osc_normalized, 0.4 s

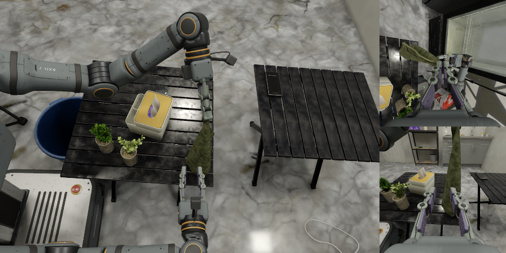R 613 40 698, 0 99 -17, 100 0 0, 34. L 644 168 836, 22 -68 -70, 9 -70 71, 2. Camera 540 -233 1470, 8 49 -87, 100 -1 8

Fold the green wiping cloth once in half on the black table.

[0.000, 0.000, 0.000, 0.000, 0.000, 0.000, 0.36, 0.000, 0.000, 0.000, 0.000, 0.000, 0.000, 1.00]
